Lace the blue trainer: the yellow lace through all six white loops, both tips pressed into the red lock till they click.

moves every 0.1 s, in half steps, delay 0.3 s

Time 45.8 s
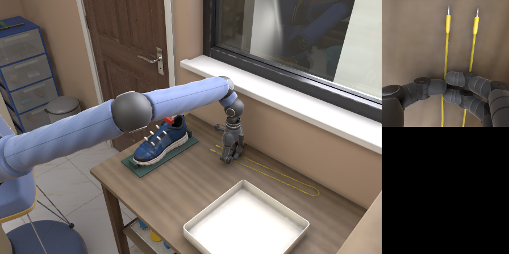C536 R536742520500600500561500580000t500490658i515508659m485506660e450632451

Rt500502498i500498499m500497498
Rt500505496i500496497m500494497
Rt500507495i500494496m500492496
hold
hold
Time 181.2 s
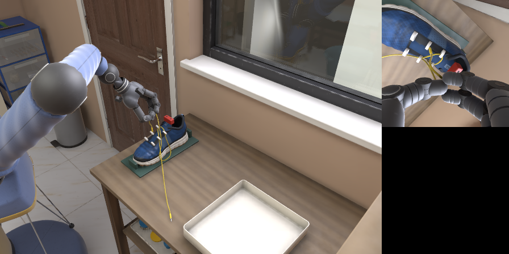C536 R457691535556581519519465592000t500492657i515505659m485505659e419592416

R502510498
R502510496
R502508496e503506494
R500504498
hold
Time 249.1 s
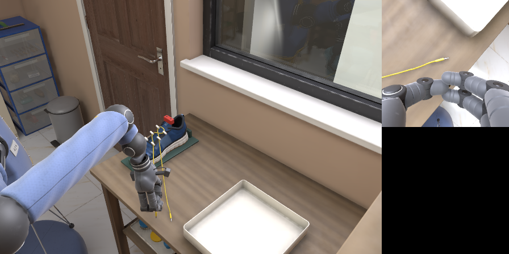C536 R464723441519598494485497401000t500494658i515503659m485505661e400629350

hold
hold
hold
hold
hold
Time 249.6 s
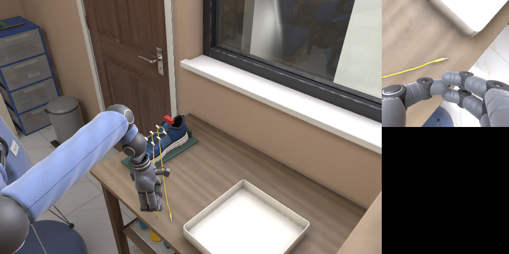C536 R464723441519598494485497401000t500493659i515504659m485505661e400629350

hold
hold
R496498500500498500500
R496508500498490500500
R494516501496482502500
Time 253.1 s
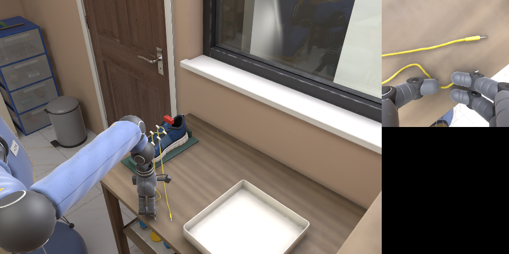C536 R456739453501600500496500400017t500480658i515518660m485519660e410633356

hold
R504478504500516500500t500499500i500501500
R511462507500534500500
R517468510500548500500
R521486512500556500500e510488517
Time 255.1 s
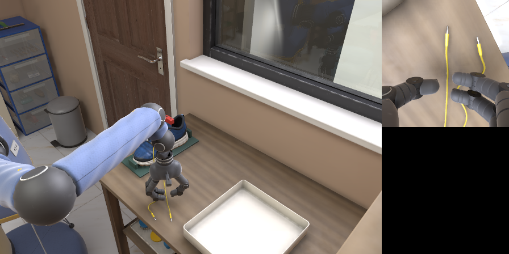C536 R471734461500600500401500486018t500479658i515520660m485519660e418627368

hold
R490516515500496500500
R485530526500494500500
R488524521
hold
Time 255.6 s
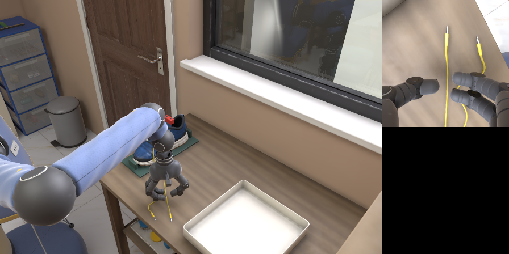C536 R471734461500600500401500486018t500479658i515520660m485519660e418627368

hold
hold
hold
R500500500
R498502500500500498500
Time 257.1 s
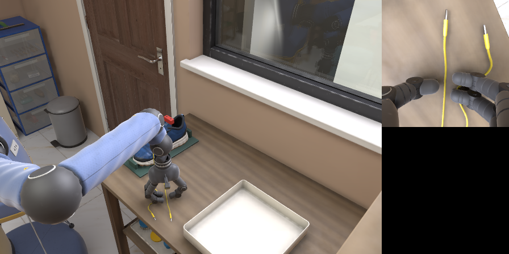C536 R469741465500600500401500483018t500479658i515520660m485519659e420629370

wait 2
Rt500505500i500495500m500495500
hold
Ri500495500m500495500
Rt500503500i500495500m500495500
Rt500503500i500495500m500495500
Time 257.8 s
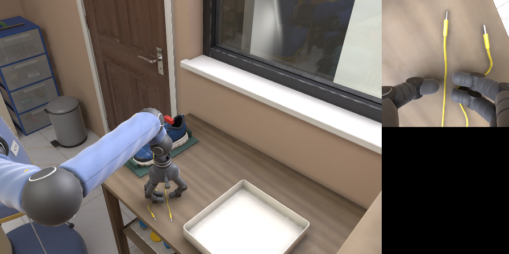C536 R469741465500600500401500483017t500480658i515519660m485519660e420630370

Rt500503500i500495500m500495500
Rt500504500i500495500m500495500
Rt500504500i500495500m500496500
R498498500t500504500i500495500m500496500
Rt500504500i500495500m500496501
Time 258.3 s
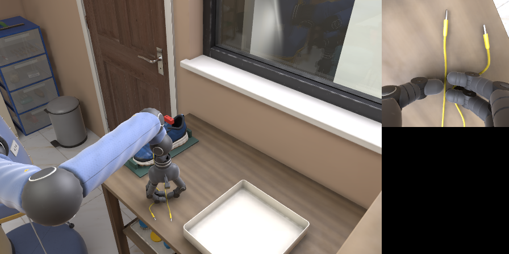C536 R469741465500600500401500483003t500486658i515511660m485511660e420630370

R498500500t500504500i500496500m500496501
Rt500504500i500497500
Rt500505500m500497500
Rt500501499i500498499m500499500
Rt500504497i500496497m500496498
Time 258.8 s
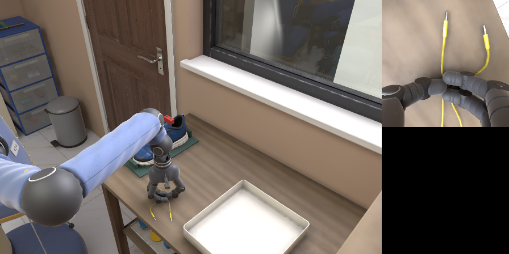C536 R469741464500600500401500483000t500491659i515505661m485505660e420630370

Rt500506495i500493496m500494497
Rt500507495i500493496m500493496
Rm500494497
R498498502
hold
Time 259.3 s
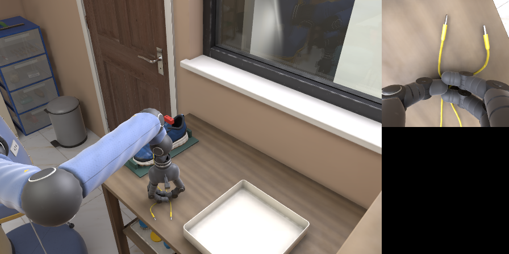C536 R469741464500600500401500483000t500493658i515503660m485504660e420630370

hold
hold
R498484498
R498472496
R498468496
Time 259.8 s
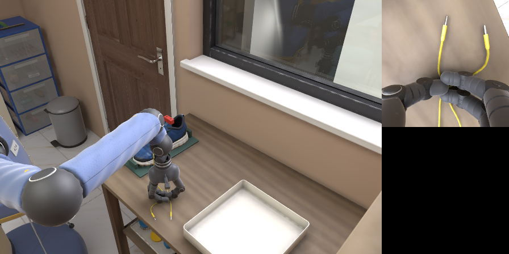C536 R469741465500600500401500483000t500493658i515502659m485502659e421630370

R498470496
R498474498
R498480498t500499501i500505501m500504501
R498488500
hold
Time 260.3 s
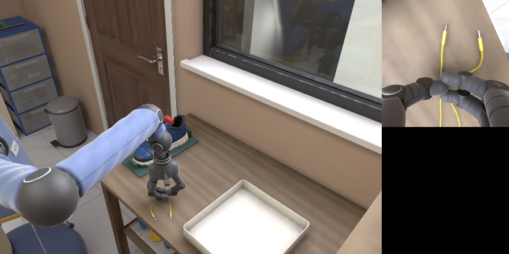C536 R470735463501600500401501483000t500493658i515502659m485502659e419629368

Rt500501500i500500499m500501500
Rt500501500i500500499
Rt500500499
Rt500499500
Rt500499500
Rt500501500i500499500
Rt500501500
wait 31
R503506494
R505514489t500497500i500502500m500502500
R508516485t500492500i500508500m500508500
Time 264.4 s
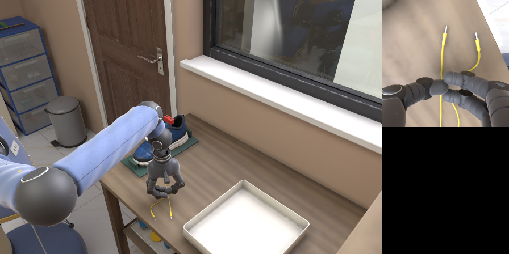C536 R470733463500600500401500483000t500493658i515506660m485506660e418628368

R506516485t500487501i500512500m500512500e500510496
R503512488t500489500i500512500m500512500
R503508494t500493500
hold
Ri500501500
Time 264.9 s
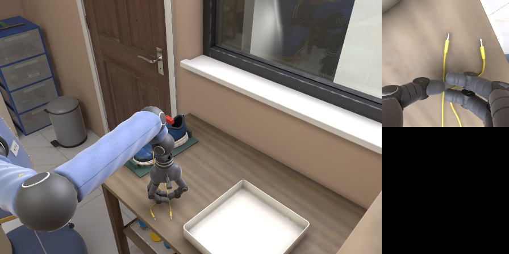C536 R472737460500600500401500483004t500486658i515512660m485512659e418630367

R498496500
hold
hold
hold
R498500502
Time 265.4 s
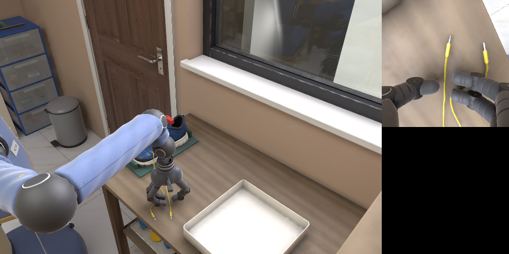C536 R472738459500600500401500483018t500479658i515520660m485520660e418631366

R498502502500500502500
R498504502
R498504502
R498502500
R498502500
R498504502
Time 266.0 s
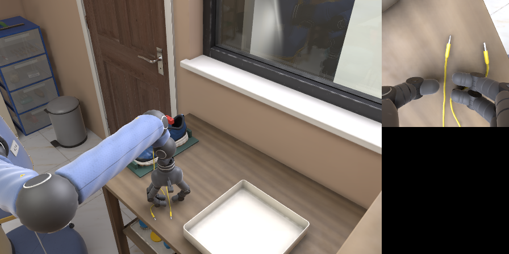C536 R472739459499600500401499483018t500479658i515520660m485520660e419631367

R498504502
R498504502
R498496500m500500501
Rm500500502
hold
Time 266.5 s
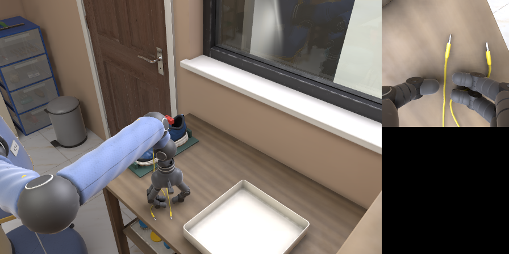C536 R472741459499600500401499483018t500479658i515520660m485520659e419632367

Rm500500501
hold
hold
R510498503498502500500
R520498504
R523498507
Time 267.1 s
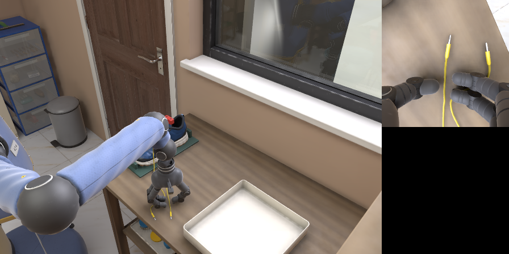C536 R472741459499600500401499483018t500479658i515520660m485519660e419632366

R524498505500500498500
R524498505
R520496504
R512490501498502498500
R500484500
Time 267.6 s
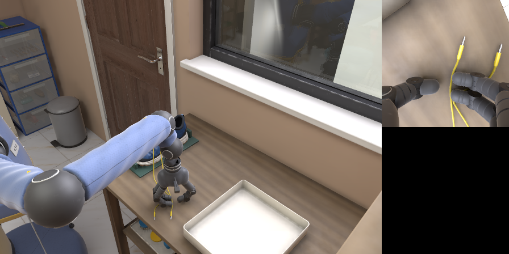C536 R478741460499600500401499484018t500479658i515520660m485520660e421631370

R494482501500500498500
R492484501
hold
hold
hold
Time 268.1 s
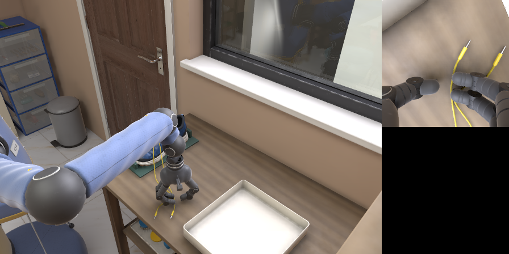C536 R480738460500600500401500485018t500479658i515520660m485520660e422630371

R491498487500514500500t500501500i500499500m500499499e493504489
R487498472500526500500
R486498464500532500500
R488498466500532500500
R487498468500532500500
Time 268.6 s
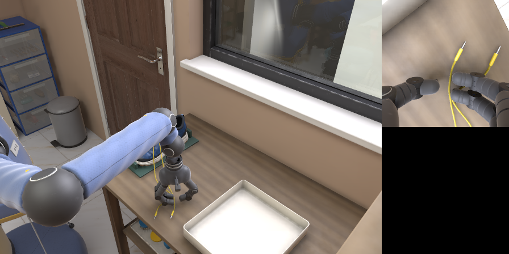C536 R479738458500600499400500491017t500479658i515519660m485519660e421630370

R487498468500530500500
R489498475500524500500
R492498483500518500500
R495496491
Re500496502
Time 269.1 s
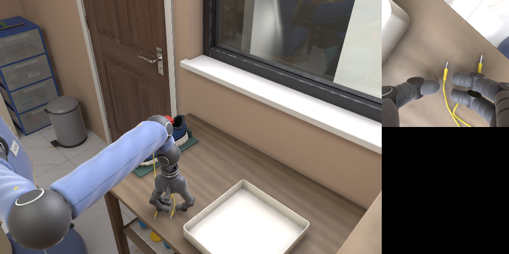C536 R476738449500600500402500520017t500480658i515519660m485519660e416636360

hold
hold
R498498500500502500500
R498500500
R498502502
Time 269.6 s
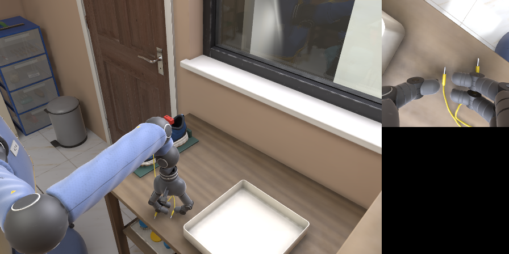C536 R476738447500600500403500526017t500480658i515519660m485519660e414637358

R500504502
R500504500
R498504500
R498504502
R498504502
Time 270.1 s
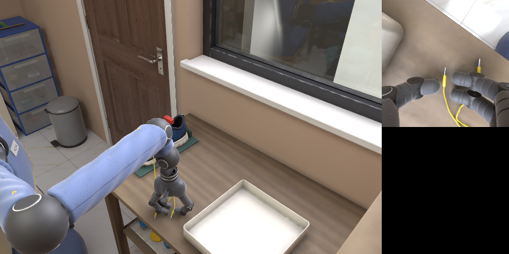C536 R476739447500600500404500527017t500480658i515519660m485519660e415638358

R498504502
R498506500
R498496500m500500501
Ri500500501
R498498502
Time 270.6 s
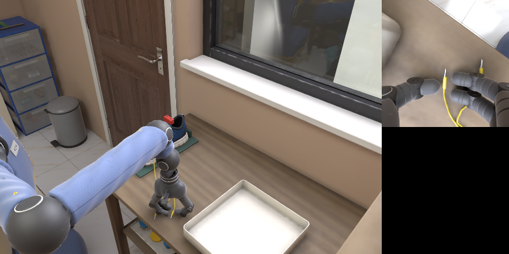C536 R476741447500600500404500527016t500480658i515519660m485519660e415638358

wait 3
Rt500501500i500499500m500498500
Rt500505500i500495500m500495500
hold
Ri500495500m500495500
Rt500503500i500495500m500495500
Rt500503500i500495500m500495500
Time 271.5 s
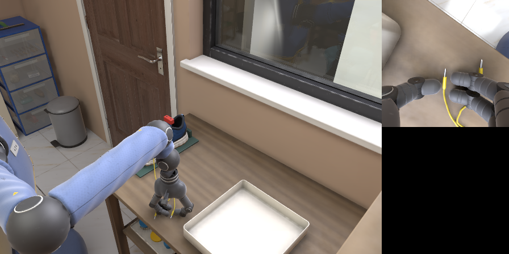C536 R476741447500600500404500527011t500482658i515516660m485516660e415639358

Rt500503500i500495500m500495500
Rt500504500i500496500m500496500
Rt500504500i500496500m500496500
R498500500t500499500i500501500m500495500
R498500500i500501500m500495500
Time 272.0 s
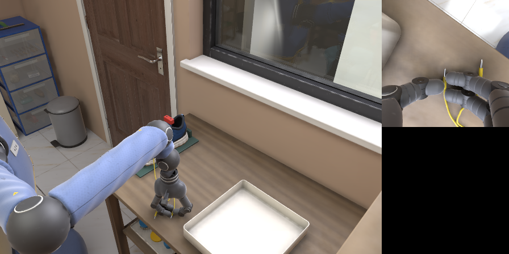C536 R476741447500600500404500527000t500487658i515509660m485509660e415639358

Rt500501499i500499499m500499499
R498498502t500504498i500496499m500499498
R498498502
hold
hold
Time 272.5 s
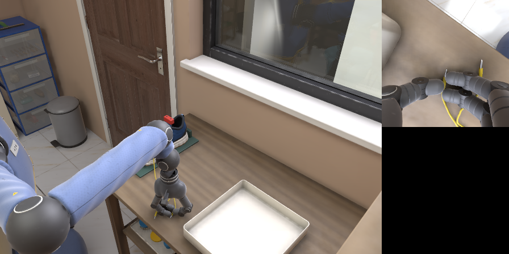C536 R476741447500600500404500527000t500487658i515509660m485506660e415639358

Rt500504498
Rt500505498m500497498
hold
Ri500496498m500496498
Rt500506497
hold
Ri500494497m500495497
R502484502500496500500t500507496
R514460504500488500500
R525446507500478500500
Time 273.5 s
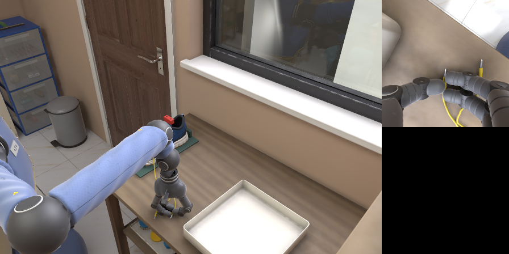C536 R476741447500600500404500527000t500488658i515508660m485507660e415639358

R535452510498468500500
R543460513498462500500e516468536
R545466513500462500500e514468536
R545468513500462500500
R545472515500464498500
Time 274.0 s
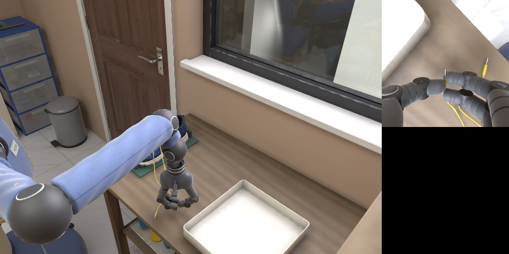C536 R483731449500600500400500508000t500488659i515509660m485507660e416634362

R546480521500464498500
R545490527500462498500
R547496531500462498500e527484549
R547500533500464498500e528484553
R546504535500464498500
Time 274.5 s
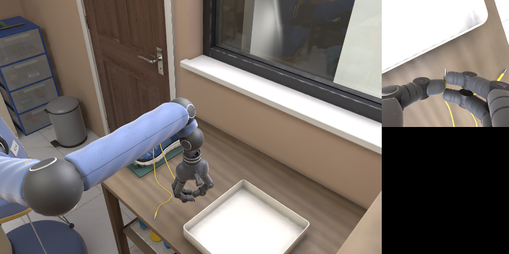C536 R496725453499600500404499472000t500488659i515509660m485507660e421626373

R546508535500462498500
R537524532500468498500
R521548529500480498500
R508560519500492498500
R501552512500498498500e517524508
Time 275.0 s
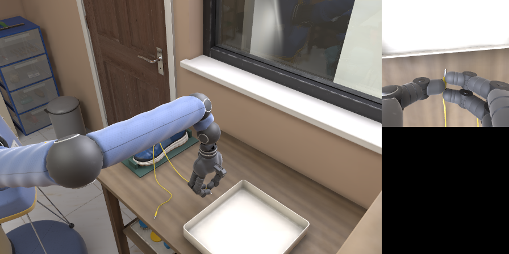C536 R509728463499600500420499440000t500488659i515509660m485507660e429622388

R497530506
R496510504
hold
R498496500
hold
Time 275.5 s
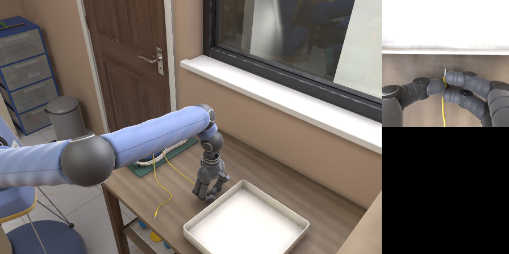C536 R511741467500600499424499435000t500488659i515509660m485507660e434626393

hold
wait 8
Rt500506497i500495497m500496498
Rt500500498i500501498m500503499
Rt500493499i500509499m500510500
Rt500491500i500511500m500512500
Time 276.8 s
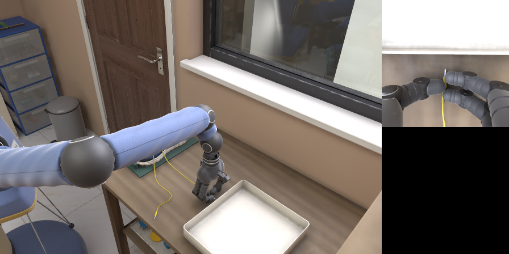C536 R511741467500600500424500435000t500488659i515509660m485507660e434626393

Rt500491501i500510501m500511501
Ri500505501m500506501
Rt500498500
hold
hold
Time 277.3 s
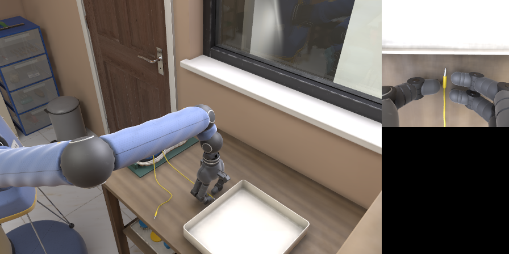C536 R511741467500600500424500435017t500480658i515519660m485519660e434626393

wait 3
R484474516
R470456531
R466460534
R471478529
R484490516
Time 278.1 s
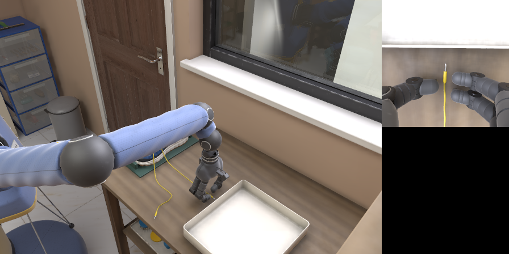C536 R509737469500600500424500435019t500478658i515519660m485520660e433625393

hold
hold
R498496502
hold
hold
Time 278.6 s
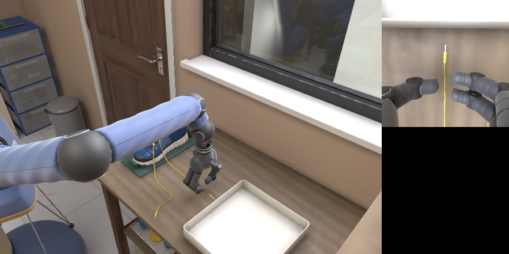C536 R505734473500600500424500435019t500478658i515519660m485520660e432623394

R484504514502496500500
R469512529502494500500
R464514534500494500500e505502509
R466512534500496500500
R473510529500496500500
R480506520
R489502511
